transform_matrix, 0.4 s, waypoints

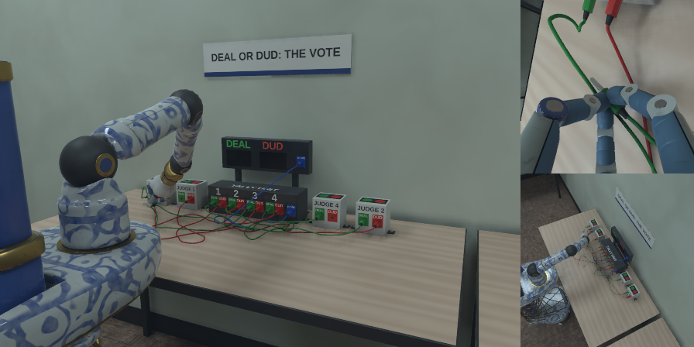R 630 334 53, 19 71 -67, -16 -65 -74, 2, tips 0 -5 143, 11 2 145, -11 4 145. Base. Camera -574 -703 489, 88 43 -21, 43 -90 -2
matrix: 0.967 -0.165 0.193 0.630 -0.254 -0.651 0.715 0.334 0.008 -0.741 -0.672 0.053; gripper: 0.002; thumb: 0.000 -0.005 0.143; index: 0.011 0.002 0.145; middle: -0.011 0.004 0.145
base: 0.000 0.000 0.000

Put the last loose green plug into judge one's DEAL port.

matrix: 0.722 -0.438 0.535 0.636 -0.691 -0.469 0.550 0.291 0.010 -0.767 -0.642 0.043; gripper: 0.000; thumb: 0.000 -0.003 0.141; index: -0.002 -0.001 0.139; middle: 0.001 -0.001 0.139
